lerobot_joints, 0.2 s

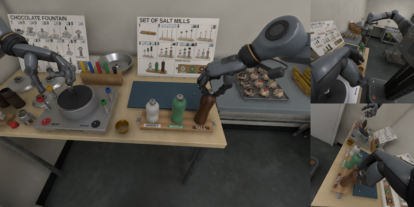R joints 111 94 -120 110 -39 47 118, 486 -191 1051, 0 0 -100, 32 95 0, 23, tips 16 27 123, 25 65 124, 6 67 124, -14 43 56. L joints 41 77 -33 75 -41 103 145, 454 292 1113, -64 -31 -70, -44 90 0, 56, tips 16 -10 124, 27 -83 125, 6 -83 124, -13 -40 67. Torso joints 645. Base. Head 0 49. Camera 127 0 1397, 66 0 -75, 0 -100 0
{"right_j1.pos": 111.4, "right_j2.pos": 93.6, "right_j3.pos": -120.3, "right_j4.pos": 109.6, "right_j5.pos": -39.1, "right_j6.pos": 47.5, "right_j7.pos": 118.4, "right_grip.pos": 24, "right_thumb_x.pos": 16.3, "right_thumb_y.pos": 26.8, "right_thumb_z.pos": 123.3, "right_index_x.pos": 25.1, "right_index_y.pos": 64.9, "right_index_z.pos": 124.5, "right_middle_x.pos": 5.6, "right_middle_y.pos": 67.0, "right_middle_z.pos": 124.2, "right_ring_x.pos": -13.6, "right_ring_y.pos": 42.9, "right_ring_z.pos": 56.2, "left_j1.pos": 41.3, "left_j2.pos": 76.6, "left_j3.pos": -33.4, "left_j4.pos": 75.2, "left_j5.pos": -41.3, "left_j6.pos": 103.4, "left_j7.pos": 145.4, "left_grip.pos": 58, "left_thumb_x.pos": 16.5, "left_thumb_y.pos": -10.2, "left_thumb_z.pos": 123.8, "left_index_x.pos": 26.8, "left_index_y.pos": -83.0, "left_index_z.pos": 124.8, "left_middle_x.pos": 5.6, "left_middle_y.pos": -82.8, "left_middle_z.pos": 124.4, "left_ring_x.pos": -13.1, "left_ring_y.pos": -40.2, "left_ring_z.pos": 66.5, "t1.pos": 645.0, "forward.pos": 0.0, "left.pos": 0.0, "turn_left.pos": 0.0, "pan.pos": -0.1, "tilt.pos": 48.7}

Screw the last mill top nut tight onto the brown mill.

{"right_j1.pos": 105.5, "right_j2.pos": 85.7, "right_j3.pos": -115.2, "right_j4.pos": 100.0, "right_j5.pos": -30.8, "right_j6.pos": 63.3, "right_j7.pos": 92.3, "right_grip.pos": 32, "right_thumb_x.pos": 16.4, "right_thumb_y.pos": 22.3, "right_thumb_z.pos": 123.3, "right_index_x.pos": 26.0, "right_index_y.pos": 69.9, "right_index_z.pos": 124.4, "right_middle_x.pos": 5.6, "right_middle_y.pos": 70.0, "right_middle_z.pos": 124.3, "right_ring_x.pos": -13.6, "right_ring_y.pos": 39.9, "right_ring_z.pos": 62.2, "left_j1.pos": 41.3, "left_j2.pos": 76.7, "left_j3.pos": -33.4, "left_j4.pos": 75.2, "left_j5.pos": -41.2, "left_j6.pos": 103.4, "left_j7.pos": 145.4, "left_grip.pos": 58, "left_thumb_x.pos": 16.6, "left_thumb_y.pos": -9.5, "left_thumb_z.pos": 123.9, "left_index_x.pos": 27.3, "left_index_y.pos": -83.1, "left_index_z.pos": 124.8, "left_middle_x.pos": 5.6, "left_middle_y.pos": -82.9, "left_middle_z.pos": 124.5, "left_ring_x.pos": -13.3, "left_ring_y.pos": -40.1, "left_ring_z.pos": 66.6, "t1.pos": 645.0, "forward.pos": 0.0, "left.pos": 0.0, "turn_left.pos": 0.0, "pan.pos": -0.1, "tilt.pos": 48.7}
